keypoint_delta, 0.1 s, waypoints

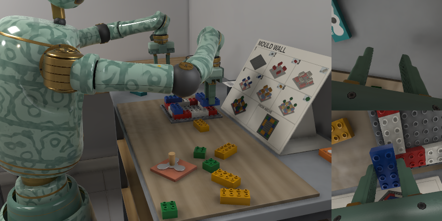R 144 379 1148, 0 100 -1, -22 1 98, 30. L -28 347 1522, 1 100 -1, 97 -1 22, 41. Base. Camera 459, -1 34 94, 100 3 0

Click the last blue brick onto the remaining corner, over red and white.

R494512517494501530506499474 L502499498497501503497500502 B500500500
